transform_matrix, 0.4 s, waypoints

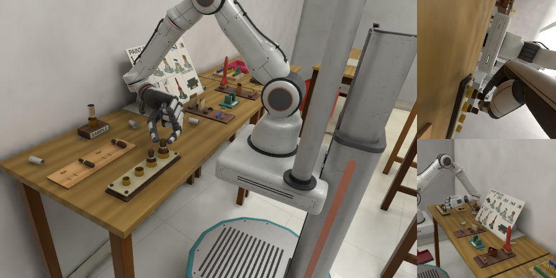R 371 184 78, -42 84 -35, -90 -44 1, 10, tips 22 44 176, 23 86 178, 10 64 89, -15 61 79, -31 60 72. Base. Camera -88 844 535, 36 -79 -49, -89 -45 8
matrix: 0.144 -0.898 -0.415 0.371 -0.320 -0.440 0.839 0.184 -0.936 0.012 -0.351 0.078; gripper: 0.010; thumb: 0.022 0.044 0.176; index: 0.023 0.086 0.178; middle: 0.010 0.064 0.089; ring: -0.015 0.061 0.079; little: -0.031 0.060 0.072
base: 0.000 0.000 0.000

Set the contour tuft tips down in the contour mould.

matrix: 0.389 -0.726 -0.567 0.422 -0.333 -0.685 0.649 0.160 -0.859 -0.064 -0.508 0.091; gripper: 0.025; thumb: 0.022 0.034 0.176; index: 0.022 0.098 0.178; middle: 0.009 0.063 0.100; ring: -0.014 0.058 0.091; little: -0.031 0.057 0.081
